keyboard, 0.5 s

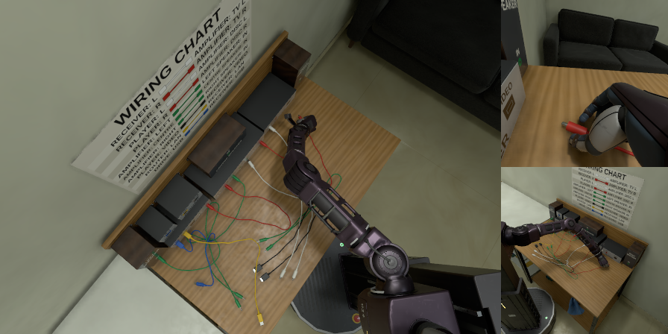R 213 1224 512, -20 87 46, 91 -1 42, 10, tips 12 23 104, 13 55 105, 5 37 62, -8 34 55, -18 33 50. Base. Camera 1240, 0 97 24, 100 0 0

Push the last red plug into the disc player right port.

> f3 s1 x7 thumb 0 5 0 index 0 -4 0
